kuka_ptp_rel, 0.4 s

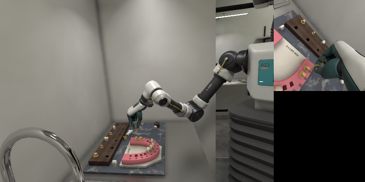R joints 19 28 106 -2 -100 32, 463 -450 136, -10 -14 -99, 78 -63 1, 0, tips 15 39 125, 16 56 126, 6 45 63, -10 42 56, -22 41 51. Torso joints 442. Base. Camera 891 244 486, -54 -82 -19, -82 56 -9

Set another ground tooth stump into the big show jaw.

PTP_REL {A1 -5.71, A2 -10.14, A3 11.20, A4 -4.35, A5 -1.51, A6 0.75}
SET_ring({ring_x 0.2, ring_y 1.2, ring_z -0.7})
SET_little({little_x -0.5, little_y 1.2, little_z -0.6})
